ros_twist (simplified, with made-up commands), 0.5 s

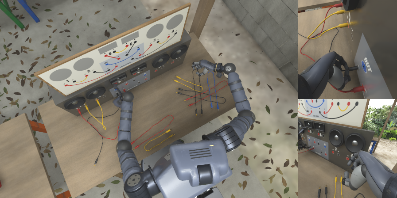R 506 -405 206, 14 57 -81, 93 21 31, 11, tips 17 29 106, 18 65 108, 6 43 74, -10 40 66, -22 40 59. L 627 127 55, 47 -26 -84, 14 -92 36, 0, tips 15 -40 107, 19 -53 108, 6 -46 62, -10 -43 56, -22 -42 51. Base. Camera 171 118 1355, 25 -13 -96, -47 -88 0

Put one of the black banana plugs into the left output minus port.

right_twist: {linear: {x: 0.000, y: 0.000, z: 0.000}, angular: {x: 0.00, y: 0.00, z: 0.00}}
right_gripper: {position: 0.011}
right_thumb: {thumb_x: 0.000, thumb_y: 0.000, thumb_z: 0.000}
right_index: {index_x: 0.000, index_y: 0.000, index_z: 0.000}
right_middle: {middle_x: 0.000, middle_y: 0.000, middle_z: 0.000}
right_ring: {ring_x: 0.000, ring_y: 0.000, ring_z: 0.000}
right_little: {little_x: 0.000, little_y: 0.000, little_z: 0.000}
left_twist: {linear: {x: 0.007, y: 0.000, z: 0.001}, angular: {x: 0.00, y: 0.00, z: 0.00}}
left_gripper: {position: 0.000}
left_thumb: {thumb_x: 0.000, thumb_y: 0.000, thumb_z: 0.000}
left_index: {index_x: 0.000, index_y: 0.000, index_z: 0.000}
left_middle: {middle_x: 0.000, middle_y: 0.000, middle_z: 0.000}
left_ring: {ring_x: 0.000, ring_y: 0.000, ring_z: 0.000}
left_little: {little_x: 0.000, little_y: 0.000, little_z: 0.000}
cmd_vel: {linear: {x: 0.000, y: 0.000}, angular: {z: 0.000}}
